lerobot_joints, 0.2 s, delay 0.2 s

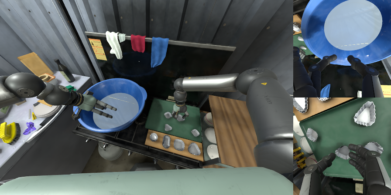R joints 88 32 -120 89 -73 -3 84, 498 -275 796, -11 -22 -97, 43 87 -25, 33, tips 0 -26 145, 23 25 147, 0 25 146, -23 25 147. L joints 107 77 -107 135 -59 -10 21, 475 253 1005, 42 -28 -87, 57 82 1, 27, tips 0 23 145, 23 -102 129, 0 -21 146, -23 -103 129. Torso joints 756. Base. Head -2 50. Camera 132 -2 1478, 64 -2 -77, -3 -100 0
{"right_j1.pos": 88.2, "right_j2.pos": 31.8, "right_j3.pos": -120.3, "right_j4.pos": 89.1, "right_j5.pos": -72.8, "right_j6.pos": -2.6, "right_j7.pos": 84.2, "right_grip.pos": 27, "right_thumb_x.pos": 0.0, "right_thumb_y.pos": -26.3, "right_thumb_z.pos": 144.7, "right_index_x.pos": 23.0, "right_index_y.pos": 24.7, "right_index_z.pos": 146.8, "right_middle_x.pos": 0.0, "right_middle_y.pos": 24.9, "right_middle_z.pos": 146.4, "right_ring_x.pos": -23.0, "right_ring_y.pos": 24.7, "right_ring_z.pos": 146.6, "left_j1.pos": 106.5, "left_j2.pos": 76.7, "left_j3.pos": -107.0, "left_j4.pos": 135.2, "left_j5.pos": -59.0, "left_j6.pos": -10.2, "left_j7.pos": 21.0, "left_grip.pos": 21, "left_thumb_x.pos": 0.0, "left_thumb_y.pos": 22.9, "left_thumb_z.pos": 145.0, "left_index_x.pos": 23.0, "left_index_y.pos": -102.4, "left_index_z.pos": 129.1, "left_middle_x.pos": 0.0, "left_middle_y.pos": -21.4, "left_middle_z.pos": 146.4, "left_ring_x.pos": -23.0, "left_ring_y.pos": -102.7, "left_ring_z.pos": 129.1, "t1.pos": 755.7, "forward.pos": 0.0, "left.pos": 0.0, "turn_left.pos": 0.0, "pan.pos": -1.9, "tilt.pos": 50.1}

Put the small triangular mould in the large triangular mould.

{"right_j1.pos": 88.6, "right_j2.pos": 27.1, "right_j3.pos": -121.2, "right_j4.pos": 81.4, "right_j5.pos": -71.9, "right_j6.pos": -0.1, "right_j7.pos": 78.0, "right_grip.pos": 26, "right_thumb_x.pos": 0.0, "right_thumb_y.pos": -26.0, "right_thumb_z.pos": 145.0, "right_index_x.pos": 23.0, "right_index_y.pos": 24.5, "right_index_z.pos": 147.0, "right_middle_x.pos": 0.0, "right_middle_y.pos": 25.0, "right_middle_z.pos": 146.4, "right_ring_x.pos": -23.0, "right_ring_y.pos": 25.0, "right_ring_z.pos": 147.0, "left_j1.pos": 106.3, "left_j2.pos": 76.8, "left_j3.pos": -107.2, "left_j4.pos": 135.2, "left_j5.pos": -58.7, "left_j6.pos": -10.5, "left_j7.pos": 20.8, "left_grip.pos": 21, "left_thumb_x.pos": 0.0, "left_thumb_y.pos": 22.9, "left_thumb_z.pos": 145.0, "left_index_x.pos": 23.0, "left_index_y.pos": -102.7, "left_index_z.pos": 128.8, "left_middle_x.pos": 0.0, "left_middle_y.pos": -21.8, "left_middle_z.pos": 146.3, "left_ring_x.pos": -23.0, "left_ring_y.pos": -102.8, "left_ring_z.pos": 129.3, "t1.pos": 757.6, "forward.pos": 0.0, "left.pos": 0.1, "turn_left.pos": 0.0, "pan.pos": -1.9, "tilt.pos": 50.1}
